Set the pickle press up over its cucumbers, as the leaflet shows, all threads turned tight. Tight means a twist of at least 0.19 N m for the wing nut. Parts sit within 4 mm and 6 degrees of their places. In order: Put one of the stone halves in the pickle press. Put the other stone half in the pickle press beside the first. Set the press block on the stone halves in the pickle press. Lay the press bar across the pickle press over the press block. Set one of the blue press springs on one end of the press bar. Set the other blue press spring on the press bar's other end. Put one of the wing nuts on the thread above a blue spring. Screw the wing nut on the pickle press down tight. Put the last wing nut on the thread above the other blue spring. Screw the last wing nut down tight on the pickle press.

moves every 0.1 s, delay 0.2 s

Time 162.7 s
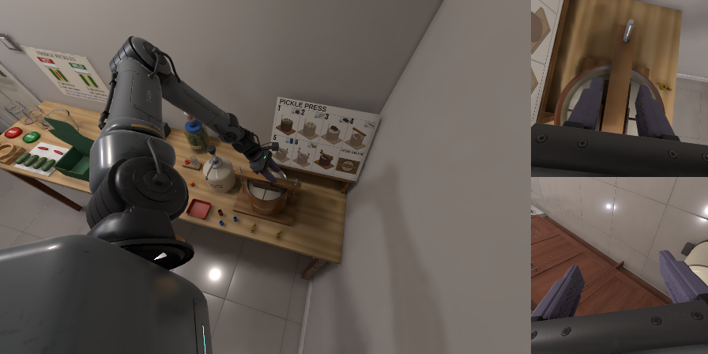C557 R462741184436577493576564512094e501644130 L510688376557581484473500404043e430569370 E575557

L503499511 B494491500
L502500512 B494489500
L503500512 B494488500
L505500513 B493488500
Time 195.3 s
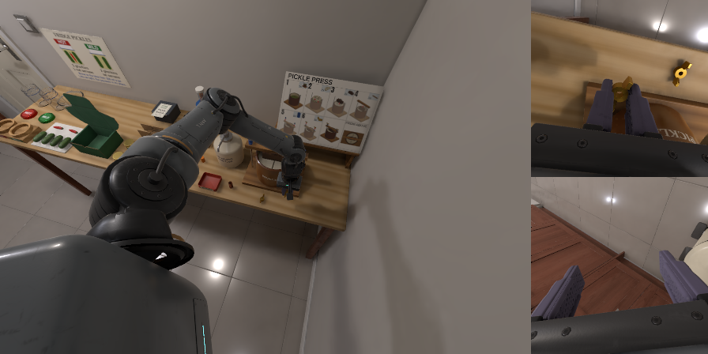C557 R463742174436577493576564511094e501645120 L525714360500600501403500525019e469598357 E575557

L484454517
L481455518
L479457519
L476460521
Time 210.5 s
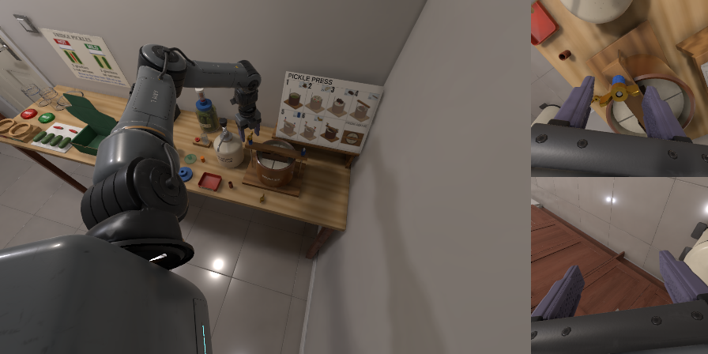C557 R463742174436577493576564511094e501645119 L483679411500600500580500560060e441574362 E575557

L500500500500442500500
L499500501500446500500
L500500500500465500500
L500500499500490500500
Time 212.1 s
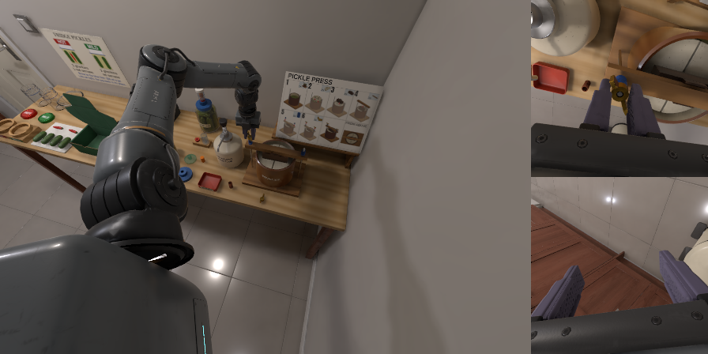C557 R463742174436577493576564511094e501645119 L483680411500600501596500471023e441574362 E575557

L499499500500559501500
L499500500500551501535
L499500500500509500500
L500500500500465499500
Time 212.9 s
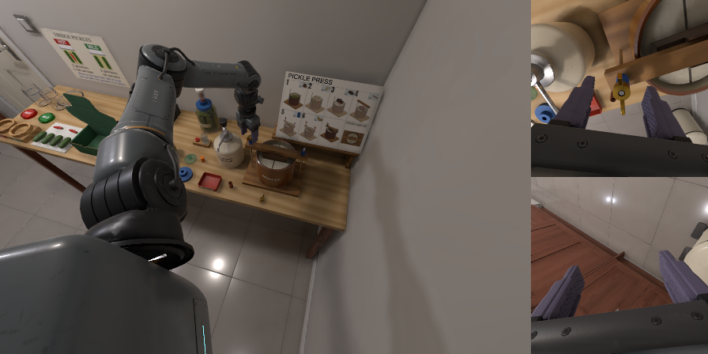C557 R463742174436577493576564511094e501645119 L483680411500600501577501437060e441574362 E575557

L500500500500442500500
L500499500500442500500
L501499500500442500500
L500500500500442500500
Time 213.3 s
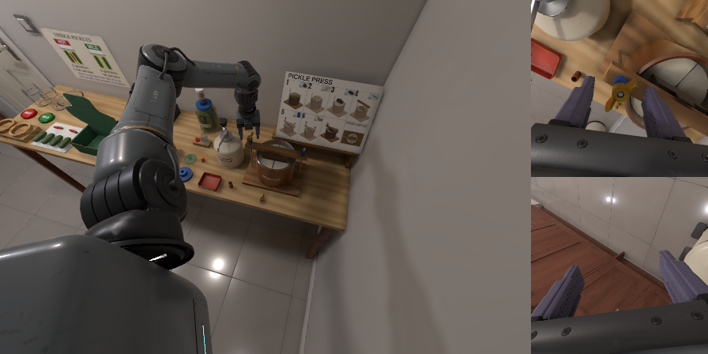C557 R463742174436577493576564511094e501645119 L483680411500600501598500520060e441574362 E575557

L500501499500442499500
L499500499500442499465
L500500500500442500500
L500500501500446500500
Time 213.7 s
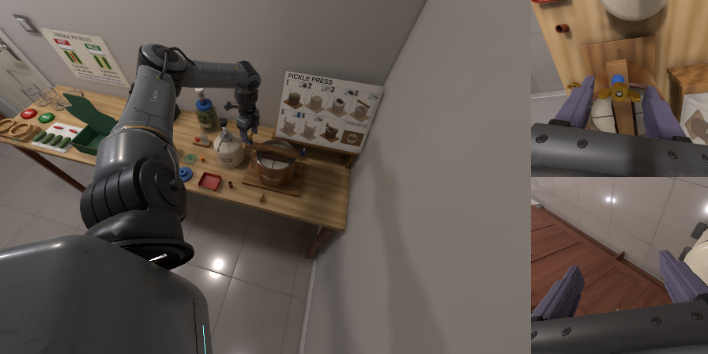C557 R463742174436577493576564511094e501645119 L483680411500600501546499589060e441573362 E575557

L500500500500465500500
L500500500500485500500
hold
hold
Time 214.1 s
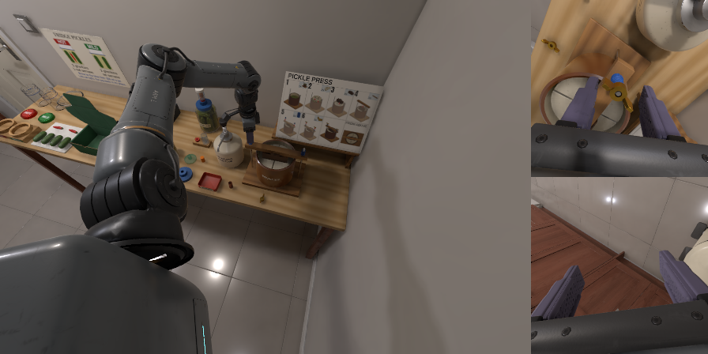C557 R463742174436577493576564511094e501645119 L483679411500600501483499599044e441574362 E575557

L500499502
hold
L499500500500500500500
hold
hold
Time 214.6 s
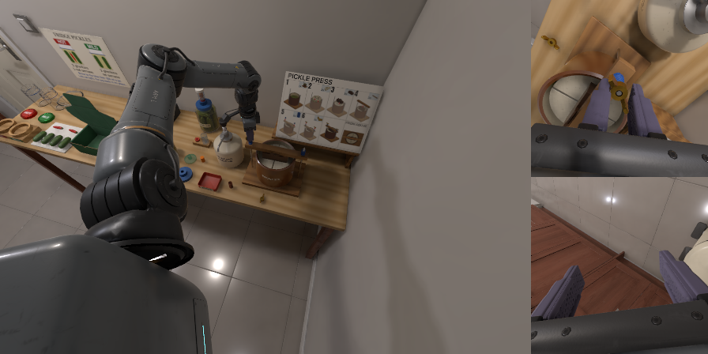C558 R463742174436577493576564511094e501645119 L483680411500600501481500598025e441574362 E575557

L499500501500525500500
L499500501500550500500
L499500501500558501500
L499500500500558501500
L500500500500559500500
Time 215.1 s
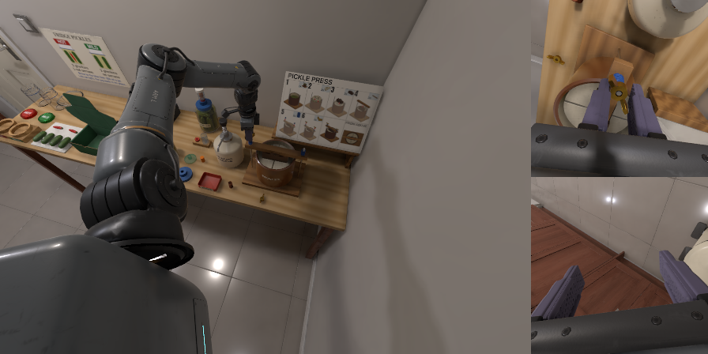C558 R463742174436577493576564511094e501645119 L483680411501600500518500598025e441574362 E575557

L500499501500559500500
L500499501501559500500
L500500500500559500500
L500500500500559500500
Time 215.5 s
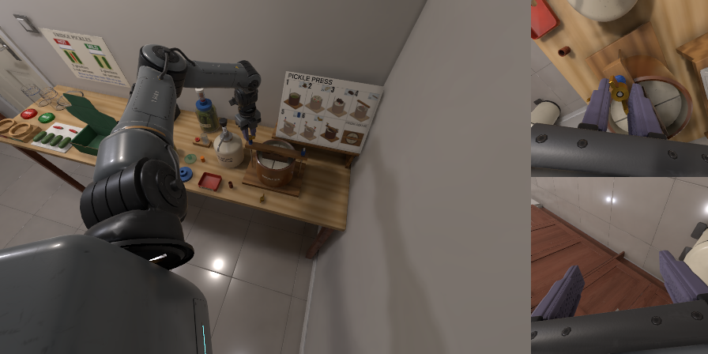C557 R463742174436577493576564511094e501645119 L483680411500600500588500547025e441574362 E575557

L500500499500558500500
L500500499500558500500
L499500499500559501500
L499500500500559501500
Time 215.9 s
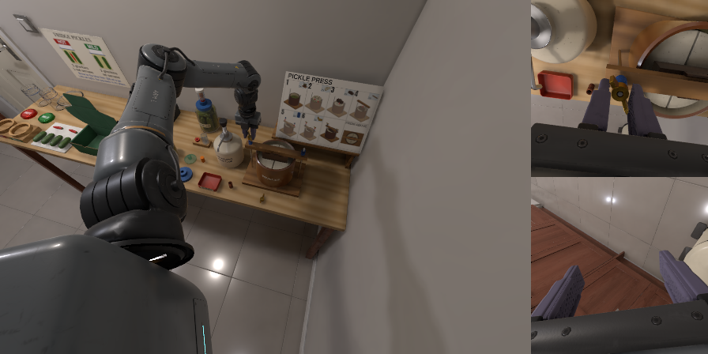C557 R463742174436577493576564511094e501645119 L483679411500600500592500461025e441574362 E575557

L499500500500550500535
L499500500500509500500
L499500500500466500500
L500500500500446500500
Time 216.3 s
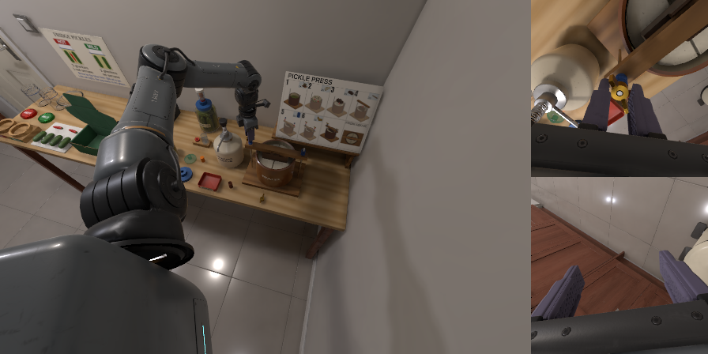C557 R463742174436577493576564511094e501645119 L484679411500600500531500405025e441574362 E575557

L500500500500442500500
L501500500500442499500
L500500500500442500500
L500500500500442500500
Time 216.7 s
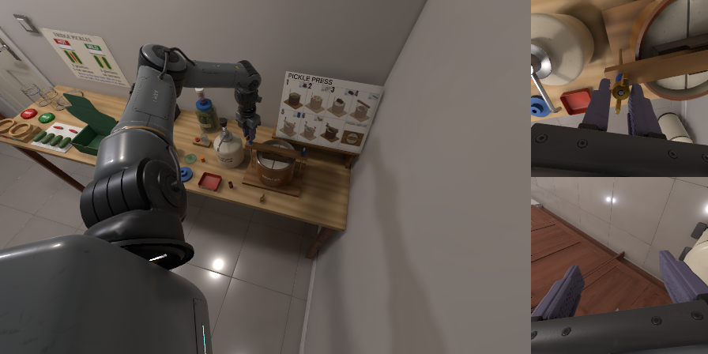C557 R463742174436577493576564511094e501645119 L483679411500600500584500446025e441574362 E575557

L501500500500442500500
L499500500500442500500
L500500500500442500500
L500500500500442500500
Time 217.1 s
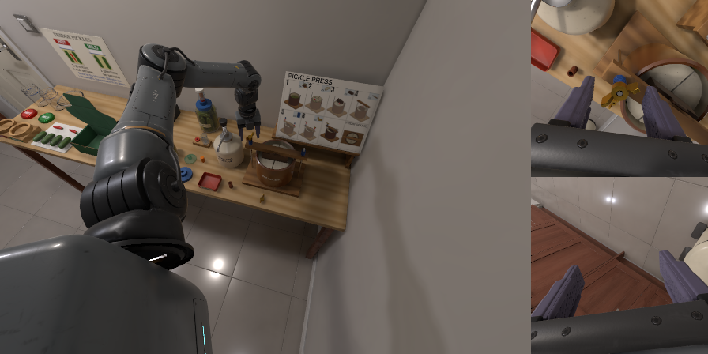C557 R463742174436577493576564511094e501645119 L483679411500600500595500531060e441574362 E575557

L500500500500442500465
L500500500500442500500
L500500500500446500500
L500500499500465500500
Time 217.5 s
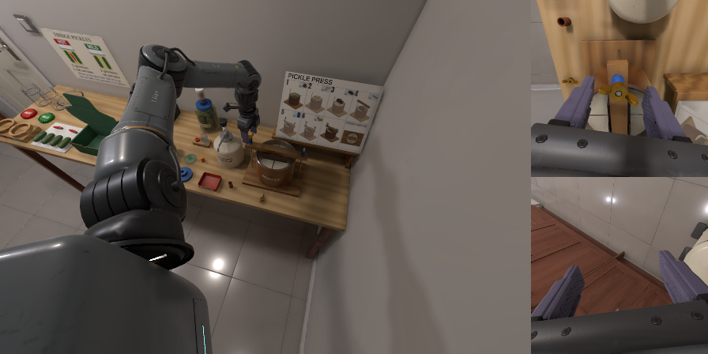C557 R463742174436577493576564511094e501645119 L483679411500600500536500593060e441574362 E575557

L500500500500490500500
L500500500500521500500
L499500501500546500500
L499500501500557500497
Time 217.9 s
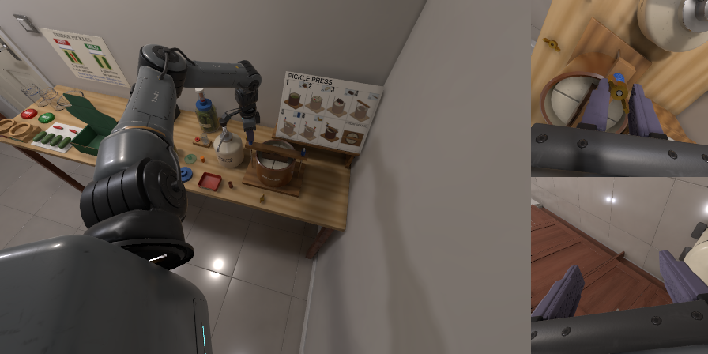C557 R463742174436577493576564511094e501645119 L483679411500600500485500599025e441574362 E575557

L499500501500559500500
L500500501500558500500
L500500501501558500500
L500500500501559500500
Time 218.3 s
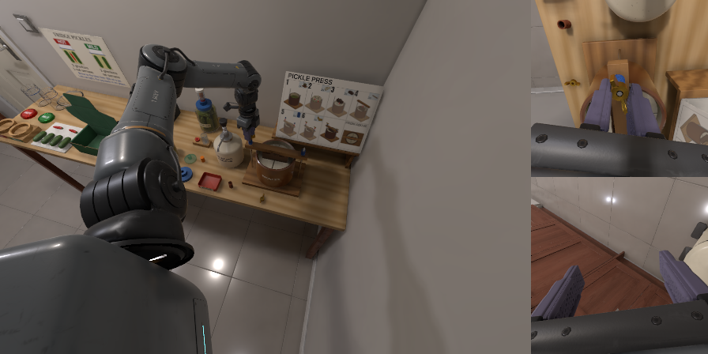C558 R463742174436577493576564511094e501645119 L483680411500600500559500581023e441574362 E575557

L500499500500559500500
L500499500500559500503
L500500500500559500500
L499500500500559501500
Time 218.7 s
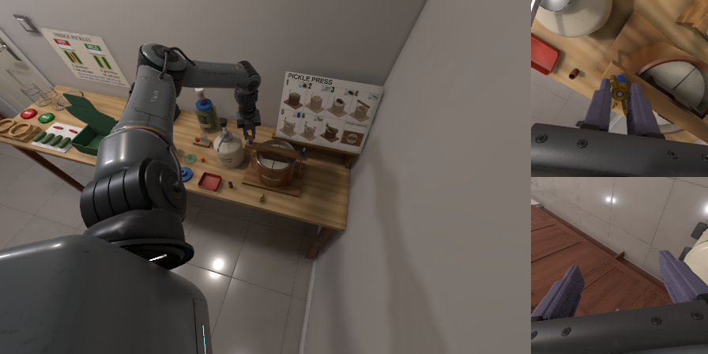C557 R463742174436577493576564511094e501645119 L483679411500600500600500504023e441574362 E575557

L499500500500558501500
L499500500500558500500
L499500500500551500534
L499500500500510500500
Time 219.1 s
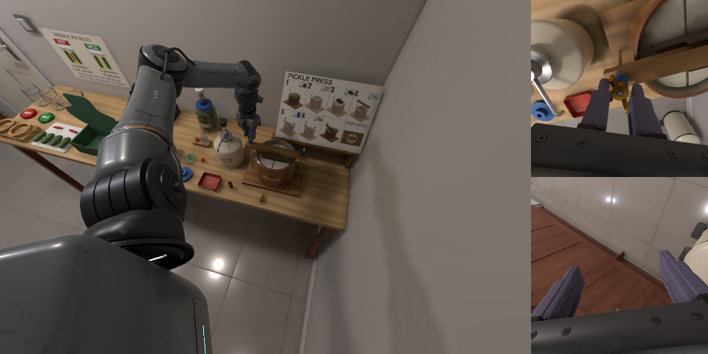C557 R463742174436577493576564511094e501645119 L483679411500600500566500425026e441574362 E575557

L501500500500465500500
L500500500500445500500
L500500500500442500500
L500500500500442500500
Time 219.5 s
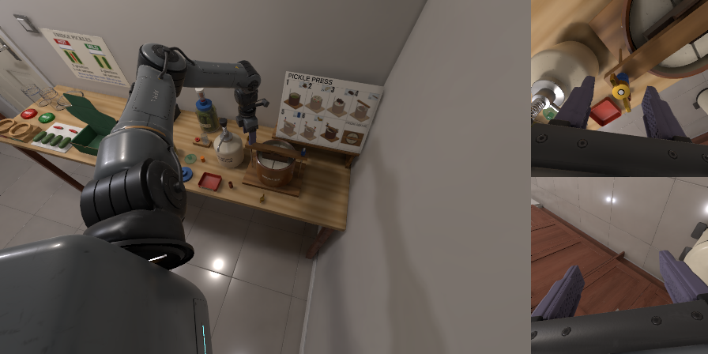C557 R463742174436577493576564511094e501645119 L483679411500600500553500415060e441574362 E575557

L501500500500442499500
L500500499500442499500
L500500500500442500500
L500500500500442500500
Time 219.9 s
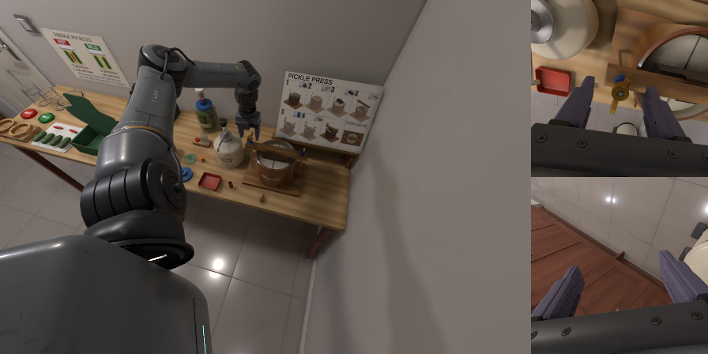C557 R463742174436577493576564511094e501645119 L483679411500600500599500487060e441574362 E575557

L500500500500442500500
L500500500500442500500
L501500500500442500465
L500500500500443500500
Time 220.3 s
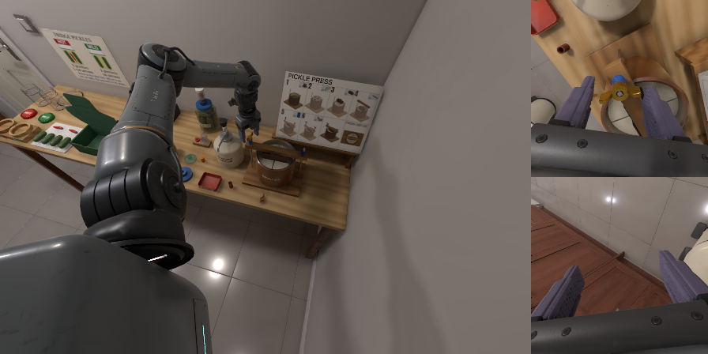C557 R463742174436577493576564511094e501645119 L483680411500600500572500569060e441573362 E575557

L500500500500446500500
L500500500500465500500
L501500500500485499500
hold
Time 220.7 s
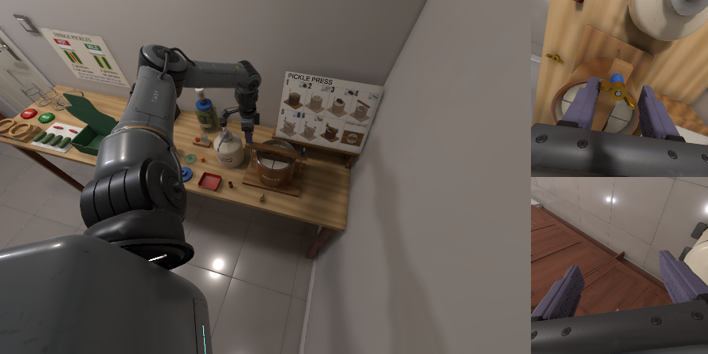C557 R463742174436577493576564511094e501645119 L483680411499600500495500600044e441574362 E575557

hold
hold
hold
L500499501500525500500
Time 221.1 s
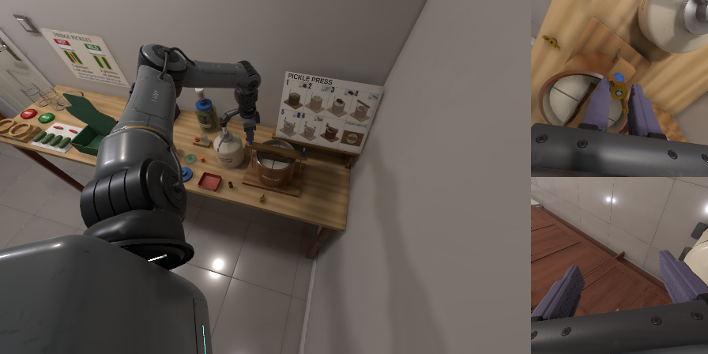C557 R463742174436577493576564511094e501645119 L483680411500600500481500598025e441574362 E575557

L500499501500550500500
L499499501501558500500
L499500501501558501500
L499500501500558501500
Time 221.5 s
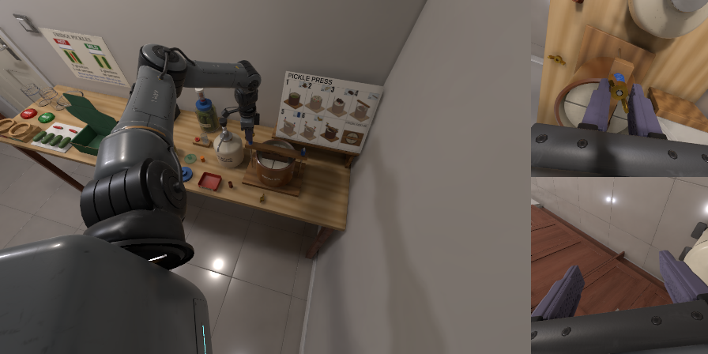C558 R463742174436577493576564511094e501645120 L484680411500600500519500598025e441574362 E575557

L500500501500559500500
L500500500500559500500
L500500500500558500500
L500500500500559500500
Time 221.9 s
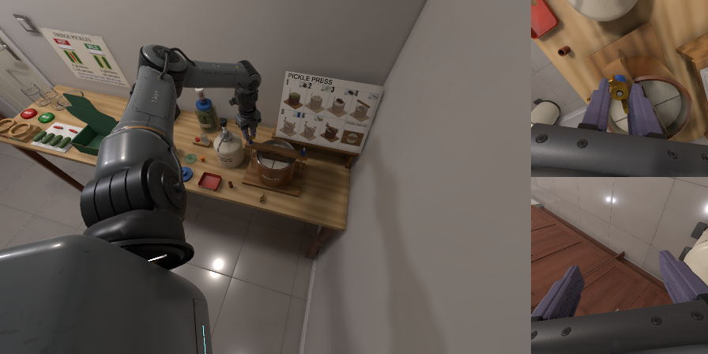C558 R463742174436577493576564511094e501645120 L483680411500600500588500547025e441574362 E575557

L500500500500559500500
L499500500500559500500
L499500500500559500500
L499500500500558501500
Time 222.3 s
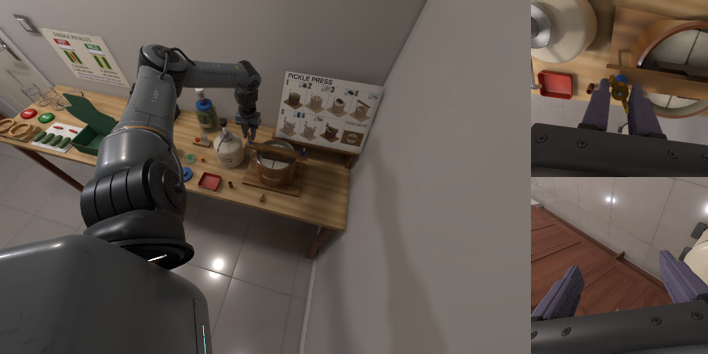C557 R463742174436577493576564511094e501645119 L483680411500600500592500460025e441574362 E575557

L499500500500550501535
L499500500500509500500
L499500500500465500500
L500500500500446500500
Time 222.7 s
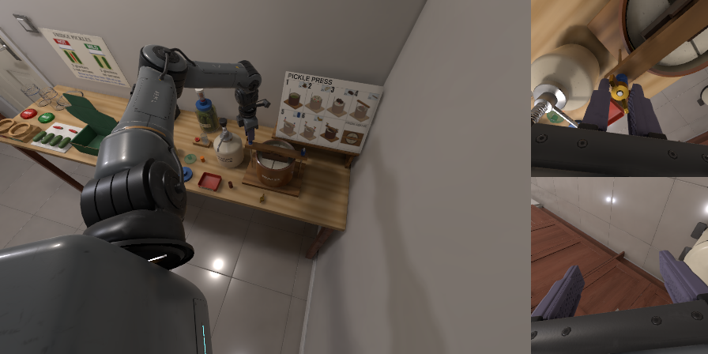C557 R463742174436577493576564511094e501645119 L484680411500600500531500405025e441574362 E575557

L500500500500443499500
L500500500500442499500
L500500500500442500500
L501500500500442500500
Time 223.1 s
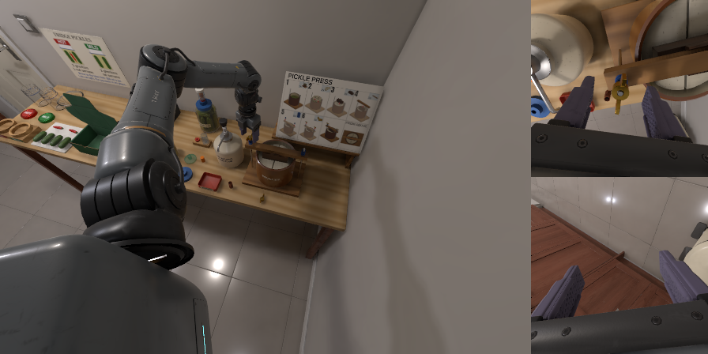C557 R463742174436577493576564511094e501645119 L483680411500600500584500446060e441574362 E575557

L500500500500442500500
L499499500500442500500
L500499500500442500500
L500500500500442500500
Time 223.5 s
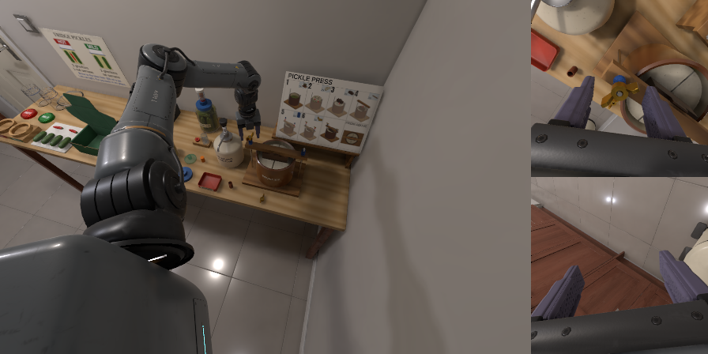C557 R463742174436577493576564511094e501645119 L483680411500600500595500531060e441574362 E575557

L500500500500442500465
L500500500500442500500
L500500500500446500500
L500500499500465500500
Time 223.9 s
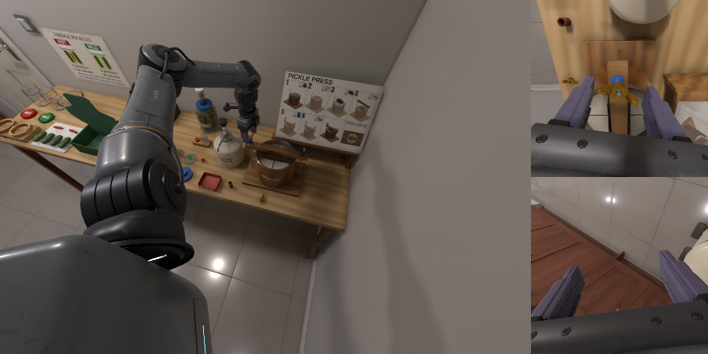C557 R463742174436577493576564511094e501645119 L483679411500600500536500593060e441574362 E575557

L500500499500489500500
L500500500500519500500
L500500501500542500500
L500500501500552500500
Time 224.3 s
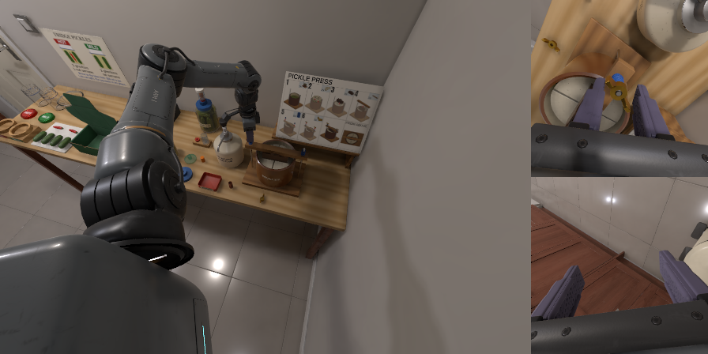C557 R463742174436577493576564511094e501645119 L483679411500600500484500599029e441574362 E575557

L500500501500553500500
L500499501500553500497
L500499501500554500496
L500500501500554500509
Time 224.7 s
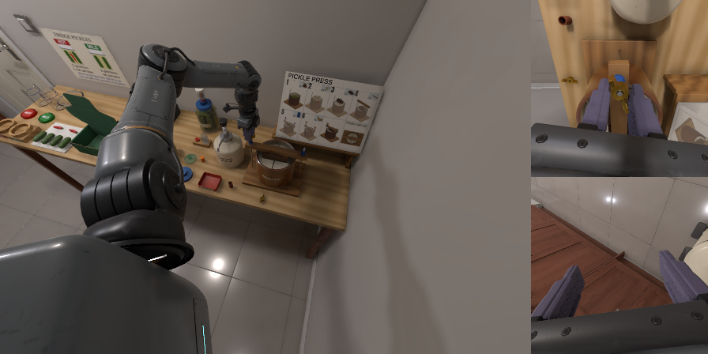C557 R463742174436577493576564511094e501645119 L483680411500600500553500585026e441574362 E575557

L500500500501553500500
L500500500501553500500
L500500500500552500500
L500500500499545501500
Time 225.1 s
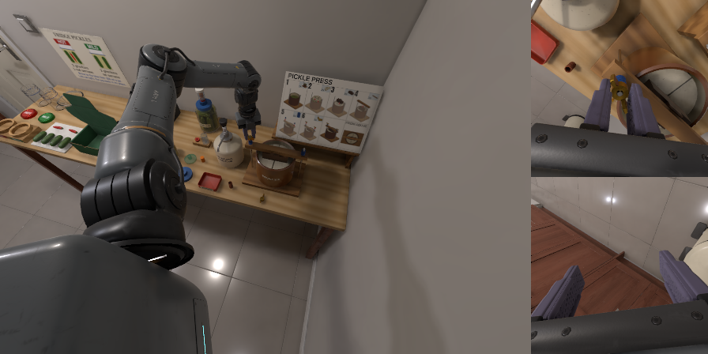C557 R463742174436577493576564511094e501645119 L483680411500600501598500520022e441573362 E575557

L499500500500537501500
L499500500500528500500
L499500499500521500500
L499500499500514500500
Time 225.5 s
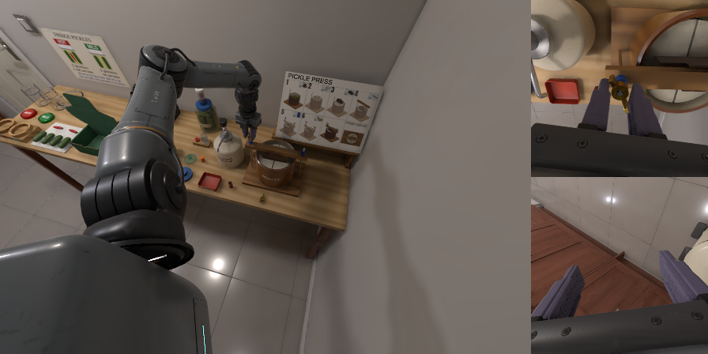C557 R463742174436577493576564511094e501645119 L483679411500600501588500453026e441574362 E575557

L499500499500509500500
L499500499500507500500
L499500499499507501500
L499500499500507501500
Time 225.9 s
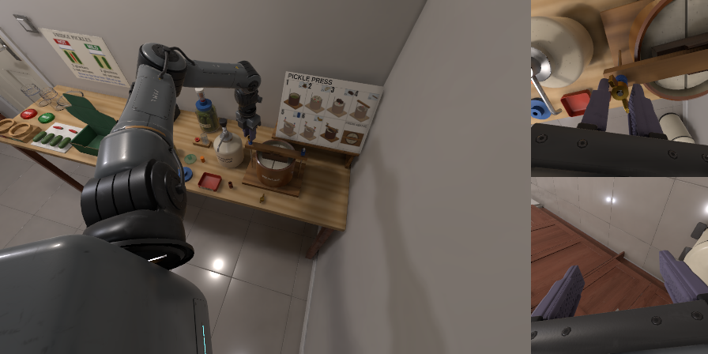C557 R463742174436577493576564511094e501645119 L484680411500600501576500434026e441573362 E575557

L500500500500500500500
hold
hold
hold
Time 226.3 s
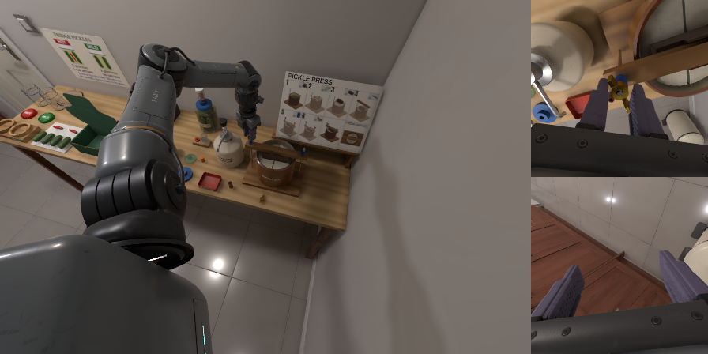C557 R463742174436577493576564511094e501645119 L484680411500600500573500431027e441574362 E575557

hold
L500500500500501500519
hold
hold
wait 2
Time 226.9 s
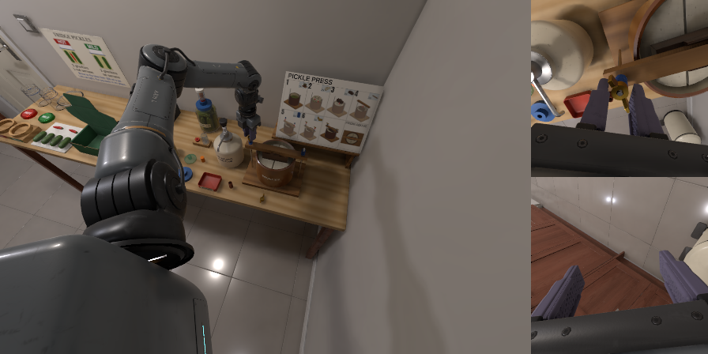C557 R463742174436577493576564511094e501645119 L484679411500600500573500432034e441574362 E575557

L500493500
L500482500
L503474495500493500500
L507472485500483500500
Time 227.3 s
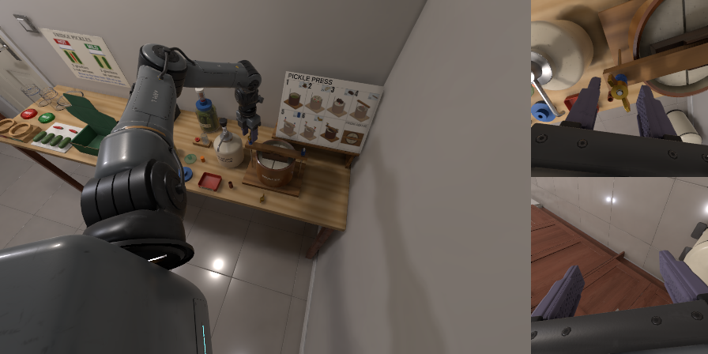C557 R463742174436577493576564511094e501645119 L484678411500600500572500431046e441573362 E575557

L513476473500471500500
L517482464500460500500
L518491458499453500500
L517500458499449500500
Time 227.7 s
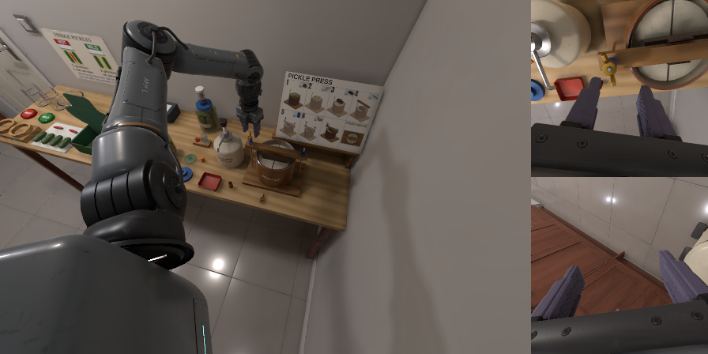C557 R463742174436577493576564511094e501645119 L487667404500600501587500451046e439561361 E575557

L516509460500447500500
L514516463500447500500
L511522467500446499500
L508526472500446499500
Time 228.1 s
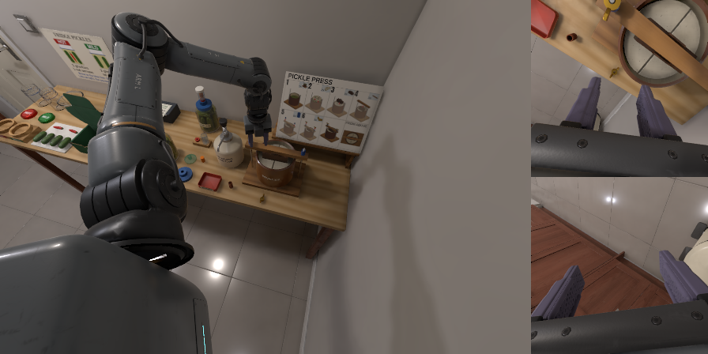C557 R463742174436577493576564511094e501645120 L494666386500600501597500525046e437559360 E575557

L506529475499447500500
L505531478499447500500
L504534482500446500500
L502536485500446500500
